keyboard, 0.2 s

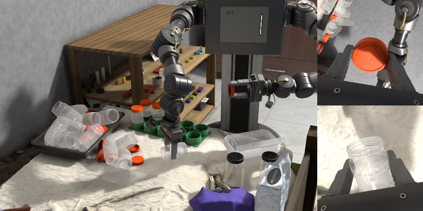R 7 850 1319, -5 100 -2, -37 0 93, 53. L 269 655 1464, -100 0 -4, 1 -96 -27, 54. Base. Camera 923, -2 44 90, 100 5 0

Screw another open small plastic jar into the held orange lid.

R> d10 r35 w13 i1 q7 l1 x10 L> x10
